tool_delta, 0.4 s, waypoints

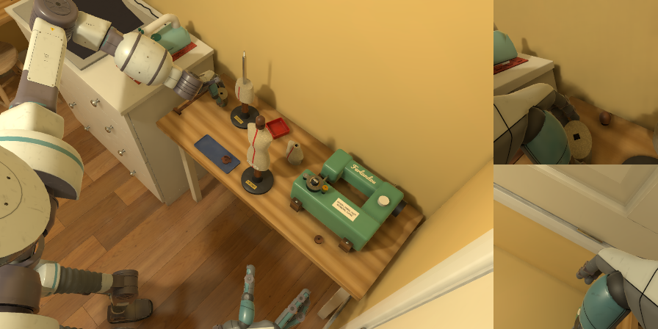R 75 908 219, 41 -12 90, 91 -1 -41, 119, tips 21 -14 152, 30 130 154, 6 130 155. L -107 1132 1039, 43 90 6, 14 -1 -99, 74, tips 21 -11 153, 33 -105 155, 9 -106 155. Base. Camera 1930, 0 85 53, 100 0 0

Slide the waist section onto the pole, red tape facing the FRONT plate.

R500500500t500500500 L500500504500500500497t500498500i500503500m500503500 B500500500
